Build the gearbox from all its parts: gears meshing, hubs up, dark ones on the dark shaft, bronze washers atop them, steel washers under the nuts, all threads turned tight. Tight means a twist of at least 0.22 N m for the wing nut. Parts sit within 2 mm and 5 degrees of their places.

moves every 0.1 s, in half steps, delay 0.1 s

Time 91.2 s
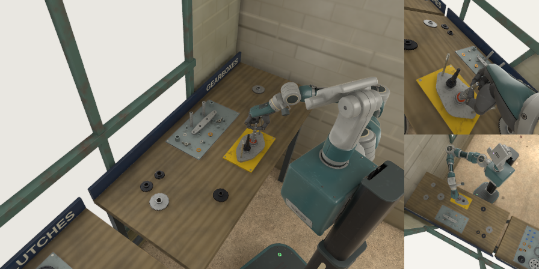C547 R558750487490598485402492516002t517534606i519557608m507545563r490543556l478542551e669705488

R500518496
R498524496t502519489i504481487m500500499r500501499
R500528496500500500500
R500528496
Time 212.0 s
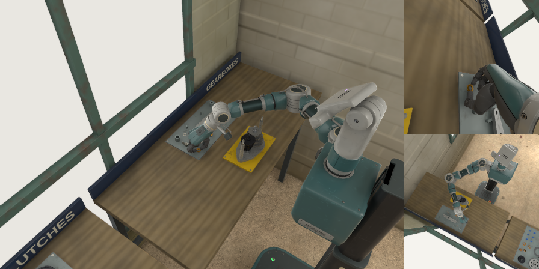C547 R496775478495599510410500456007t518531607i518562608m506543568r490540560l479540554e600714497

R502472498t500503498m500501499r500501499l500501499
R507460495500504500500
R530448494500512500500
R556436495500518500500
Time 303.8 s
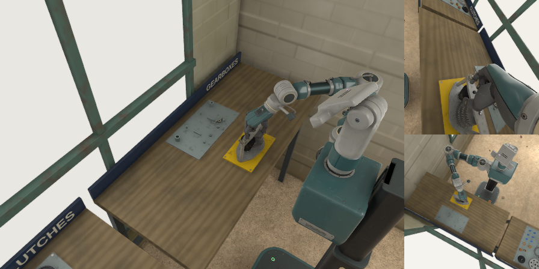C547 R554740468499600499404499473026t515517624i515573626m507543574r490541566l479539560e658694490

R504500481i500502499
R501500476
R499498476i500503500
R498498482i501502501
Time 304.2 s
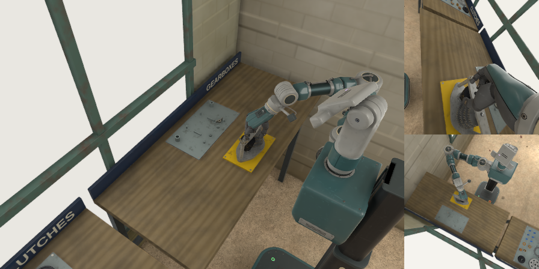C547 R555740466499600499404499473027t515517624i515574625m507543574r490541566l479539560e658694490

R499500488i501503501
hold
hold
R499500492i502504501
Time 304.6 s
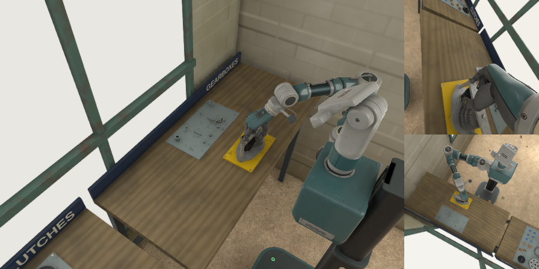C547 R554740465499600500404499473027t515517624i514574625m507543574r490541566l479539560e657694491

R497500490
R494500487
R492500483
R490500483i501505500
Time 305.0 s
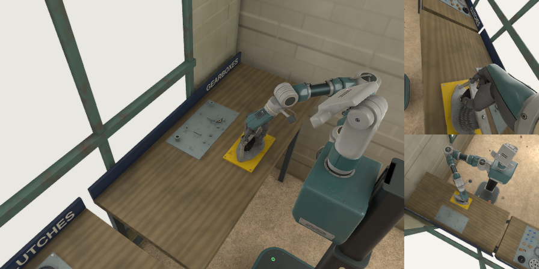C547 R554740465499600499404499473027t515517624i515574625m507543574r490541566l479539560e656694491

R490500483i501506500
Ri502508500
hold
Ri502511501
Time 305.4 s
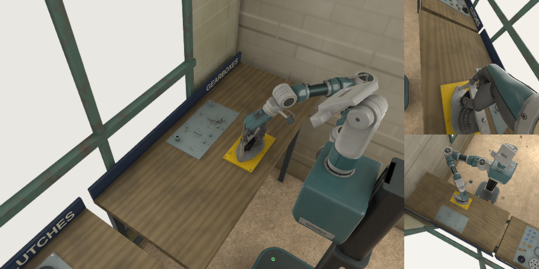C547 R552740464499600500404499474025t515517624i515571625m507543574r490541566l479539560e654694492

Ri502512501
R496500486i502513501
R492500487i502514501
R490500485i502514501
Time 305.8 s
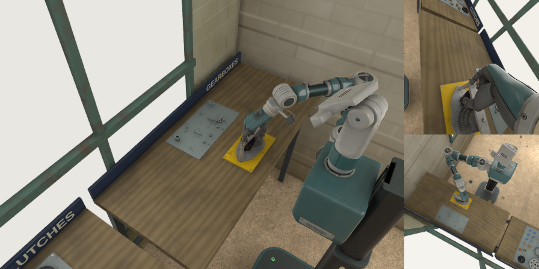C547 R552740464499600500404499474025t515517624i515572625m507543574r490541566l479539560e654694492

R490500487i502515501
Ri502517501
Ri502518501
R494502487i502519501
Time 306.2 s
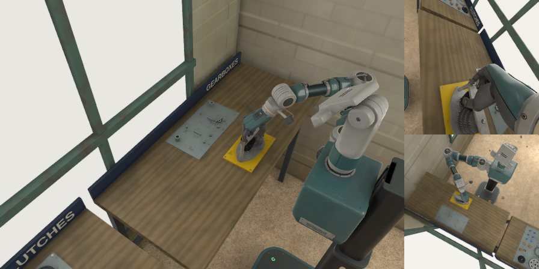C547 R552740464499600500403499474025t515517624i516571625m507543574r490541566l479539560e653695493

Ri502521501
R496502486
R503502490i501523501
R507500491
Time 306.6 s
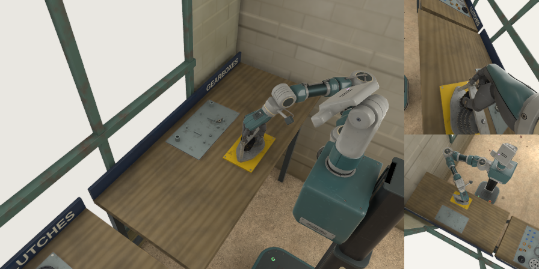C547 R552740464499600500403499474025t515517624i516571625m507543574r490541566l479539560e653695493

R509498493i502523500
R505490495
R501480494
R497472494i501516498
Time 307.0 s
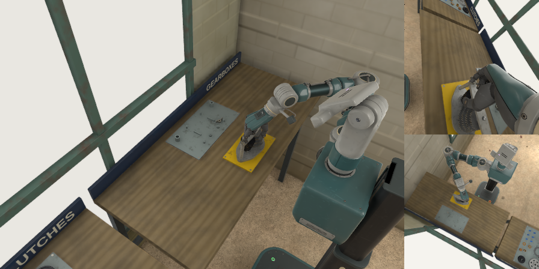C547 R554740464500600500404499473029t515517624i516580627m507543574r490541566l479539560e656694492

R496472497i500513498
R498480498i499504499
Ri498487500
R502496498i499484500
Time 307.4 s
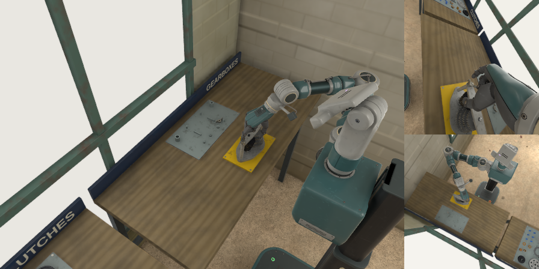C547 R553735463499600500404499472036t515517624i517593625m507543574r490541566l479539560e655694492

Ri499488500
hold
hold
R493492509500506500500t499502500i500497500
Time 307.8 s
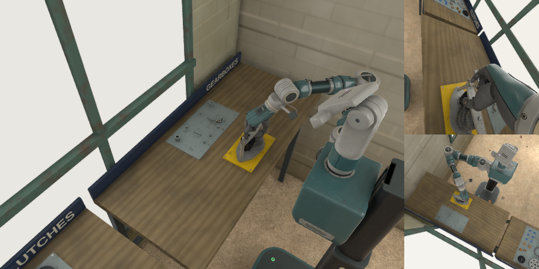C547 R553735463499600499404499472028t515517624i515577625m507543574r490541566l479539560e655694492

R487488524500514500500t499507500i500495500
R473492546500526500500t500503500i500495500
R463504563500534500500t500504500i500495500
R459512574500538500500t500501500i500498500
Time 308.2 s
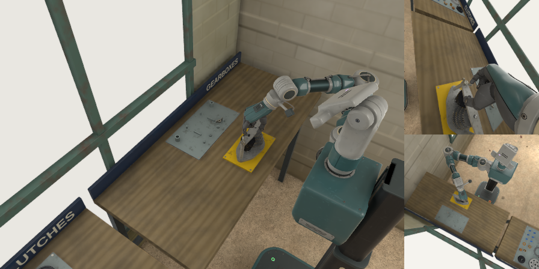C547 R551733468499600499402499481021t515522624i515573625m507543574r490541566l479539560e654694492

R459518576502538500500t501512498i501489498m500500499r500500499l500500499
R459522576502538500500t500501500i500498500m499500501r500499500l501500500
R459524574502538500500t501507499i501493499m499500500r500500499e467504514
R459526572500538500500t499497501i499503501m500500501r500500501
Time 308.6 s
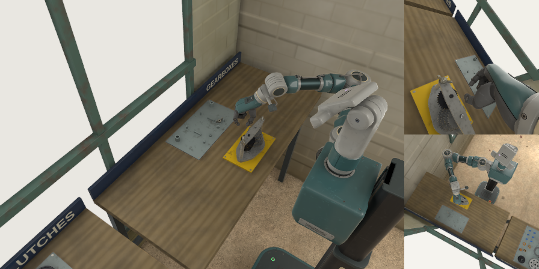C547 R543737484500600499400500507011t515528623i516565624m507543573r490540566l479539559e648696495

R461526571502540500500
R461530571502540500500
R461532571502538500500
R462536569500538500500
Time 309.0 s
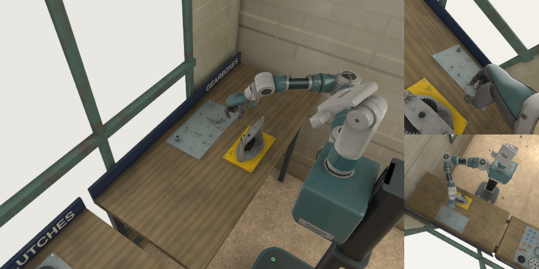C547 R534742499500600499406500534015t515526624i515568625m507543574r490540566l479539560e640697498

R462538567500538500500
R464544565502538500500e451514508
R465548563502538500500e448516506
R470552554502538502500e450520504
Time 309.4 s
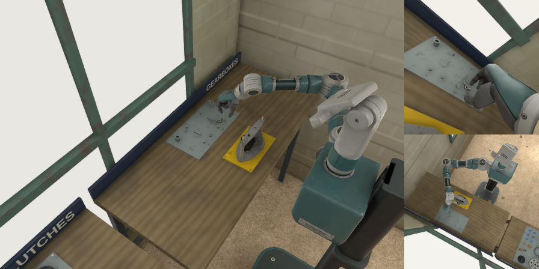C547 R527750513501600499418501557015t515526624i515568625m507543574r490540566l479539560e630701500

R477556541502534502500e454524502
R487548524502524500500e470520500
R495534509502514500500e486510500
R500516500e496504500
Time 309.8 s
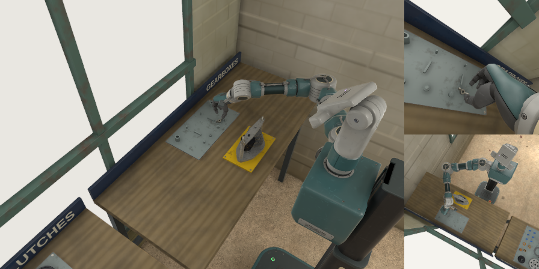C547 R521761523500600499433501574015t515526624i515568625m507543574r490540566l479539560e622704500

Re500502500
hold
hold
hold
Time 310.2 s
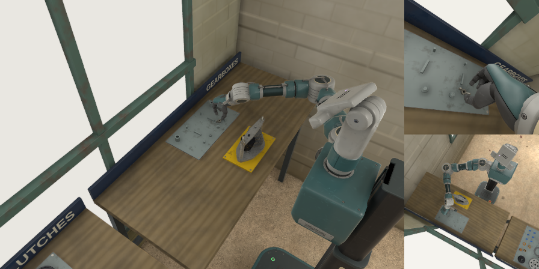C547 R521763523500600500435500576015t515526624i515568625m507543574r490540566l479539560e621705500

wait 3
R500506496
R500516496
R501528496
R502532498
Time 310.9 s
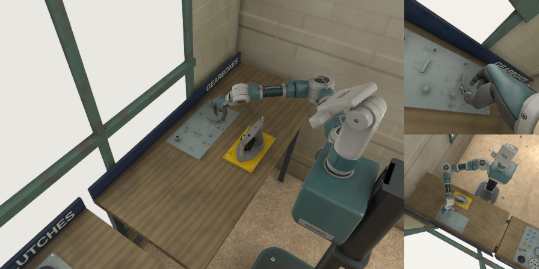C547 R521765523500600500434500576015t515526624i515568625m507543574r490540566l479539560e621705500

R502528498
R500518498
hold
hold
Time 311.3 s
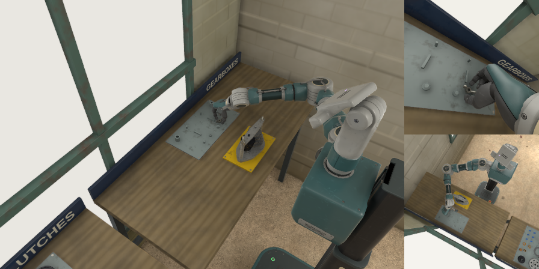C547 R521770523500600500434500575015t515526624i515568625m507543574r490540566l479539560e620707500

hold
Rt500504500i500497500
Rt500506500i500495500
Ri500495500
Rt500505500i500494500
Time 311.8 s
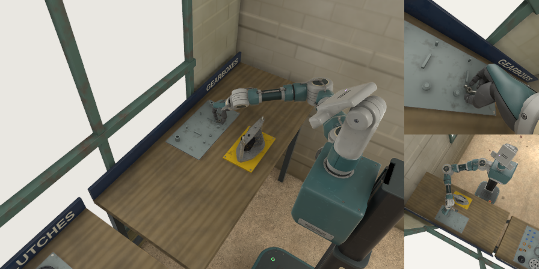C547 R521771523500600500434500575011t515529624i515566626m507543574r490540566l479539560e620708500

Rt500505500i501495500
Ri501494500
Rt500502499i500497499
Rt501506498i501493498m500500499r500500498l500500499
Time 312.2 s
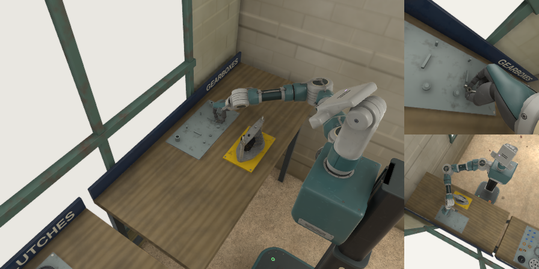C547 R521771523500600500434500576005t515533625i516561626m507543574r490540566l479539560e620708500

Rt502511496i502490496m500500497r500500497l500500497
Rt502512496i502489496
Rt501512496i502488496m500500497r500500497l501500497
Rt500508498i501492498m500500497r500500497l501501497
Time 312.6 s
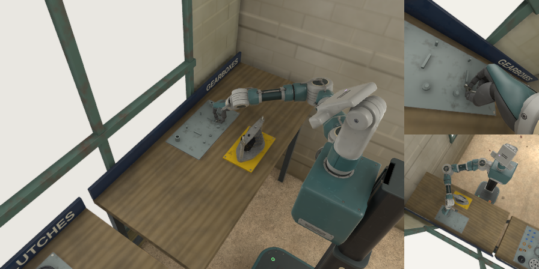C547 R521771523500600500434500576003t516534624i516560625m507543572r490540564l479539557e620708500

Rt499505499i500495499m500500497r500500497
Rm500500497r500500497l500501498
Rt500505499m500500497r500501498
hold
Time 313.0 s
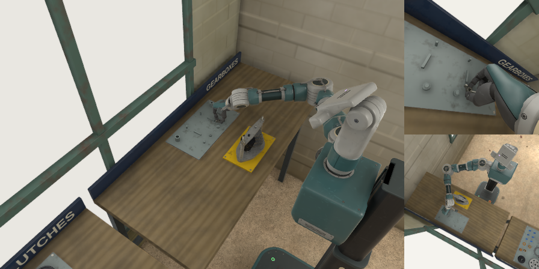C547 R521771523500600500434500576004t515533624i515560626m507544568r490540560l479540554e620708500

R500492498
R500480498
R501464496500492500500
R507452493500480500500
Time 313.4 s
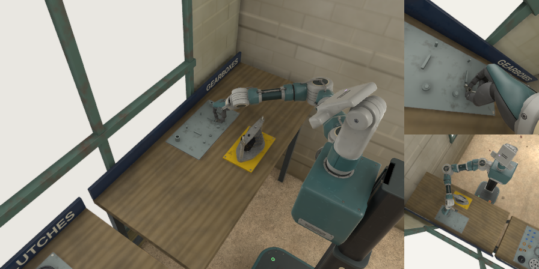C547 R521769523500600500434500576004t515533624i515560626m507544566r490541559l479540554e620707500

R513450490500470500500
R521450487500464500500
R526456485500462500500
R532456482500462500500
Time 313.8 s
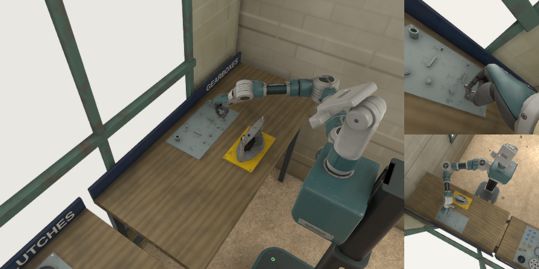C547 R524760522500600500422500563004t515533624i515560626m507544566r490541559l479540554e626704500

R534460480500462500500
R536462479500460500500
R536466479498460500500
R538466479498460500500
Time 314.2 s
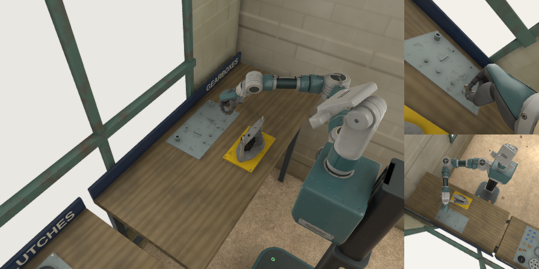C547 R529753519500600500410500543004t515533624i515560626m507544566r490541559l479540554e635700499

R537468477500460500500
R539468477500460500500
R541472477500462500500
R541472477500462500500t501506498i501494498
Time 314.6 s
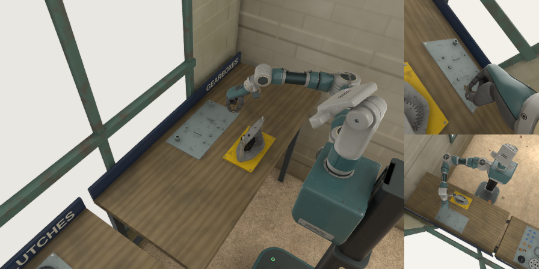C547 R537747515500600500401500517004t515533624i515560626m507544566r490541559l479540554e642698497

R541472475500460500500r499501500
R541472475500460498500
R541474477500460498500
R541476477500460500500t501507498i501493498l500501500
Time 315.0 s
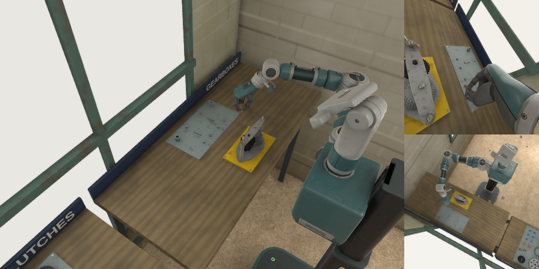C547 R546740510500600500401500487004t515533624i516560626m507544566r490541559l479540554e648696495

R543476476500462500500t500508498i501492498m500501499r500501498l500501499
R543478474500462500500t501510498i502491497m500501498l500501498
R543480474500460498500t500506499i501494498
R543480474500460498500t500507499i501493498
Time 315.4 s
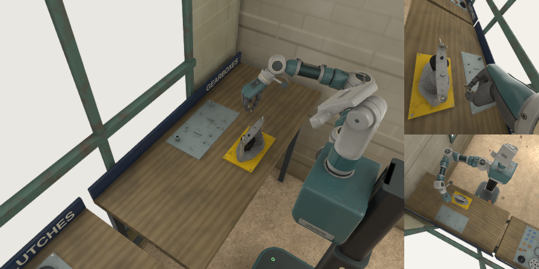C547 R554736506500600500408500461004t515533624i516560626m507544565r490542558l478541553e653695493

R545484474498460500500t501508498i501492498
R547488474498462500500t501510497i501491497m500500499r500500499
R540498479500466500500t500508497r500501499
R526508485500474498500t500507498i501493498
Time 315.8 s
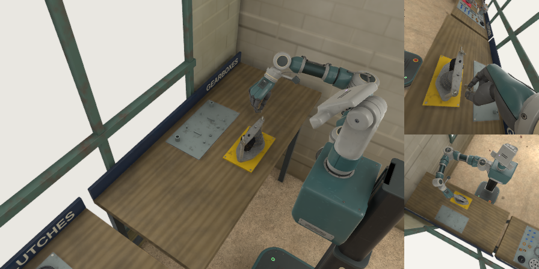C547 R562733502499600500420499440004t515533625i516560626m507545565r490542557l478541552e656694491

R513512490500486498500t500505499i501495499m500500501r500500501
Rl500499501
Ri501494498m500499502r500499502l500499502
R501498496500500500500
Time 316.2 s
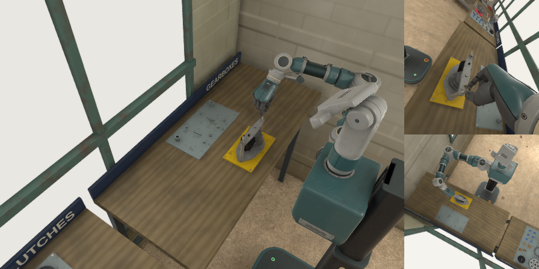C547 R567735499500600499430500428004t515533625i516560626m507545565r490543558l478541552e656694491

hold
hold
R500500498
hold
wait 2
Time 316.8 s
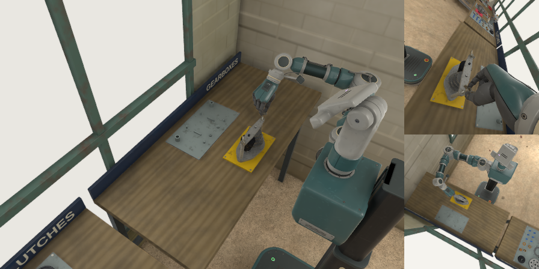C547 R567735499500600499430500428004t515533625i516560625m507544566r490542559l478540554e656694491

R502506498
R504514498
R504518498
R501514496
R500512496
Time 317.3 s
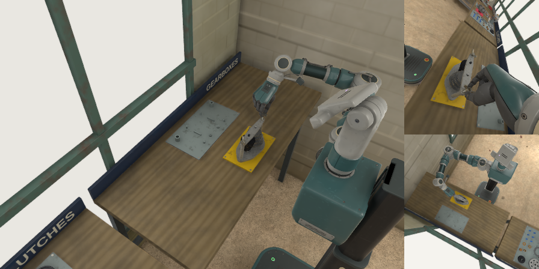C547 R567737499500600499430500428004t515533625i516560625m507544566r490542559l478540554e657694491

R500510498
R500506498
hold
hold
